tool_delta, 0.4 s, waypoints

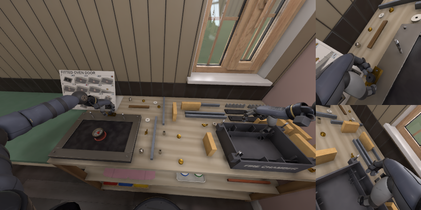R 463 413 312, 0 100 0, -45 0 89, 63, tips 15 8 124, 23 86 126, 6 86 125, -10 40 66, -21 39 60. L -343 538 516, -1 100 0, -54 -1 -84, 33, tips 15 -22 124, 24 -71 126, 6 -70 125, -10 -40 66, -21 -39 59. Base. Head 8 42. Camera 598, 0 67 74, 100 0 0

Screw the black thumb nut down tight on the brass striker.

R500500500500500500501t500500500m500500500r500500500l500500500 L501498500500501438500t500501500i500499500m500500500r500500500l500500500 B500500500
